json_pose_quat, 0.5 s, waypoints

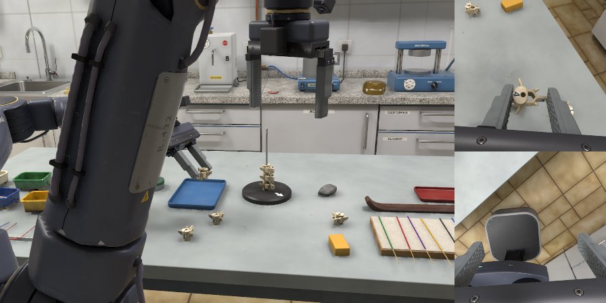R 443 -183 365, 0 0 -100, 0 -100 0, 110. L 567 149 141, 9 -73 -68, -99 -13 1, 39. Camera -86 -553 506, 69 65 -32, 68 -74 -3
{"right": {"position": [0.443, -0.183, 0.365], "rotation": [0.001, 1.000, 0.000, -0.001], "gripper": 0.110}, "left": {"position": [0.567, 0.149, 0.141], "rotation": [0.266, 0.690, -0.603, 0.298], "gripper": 0.039}}

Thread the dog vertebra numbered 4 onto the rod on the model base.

{"right": {"position": [0.444, -0.183, 0.365]}, "left": {"position": [0.620, 0.145, 0.167], "rotation": [0.199, 0.796, -0.456, 0.346], "gripper": 0.029}}
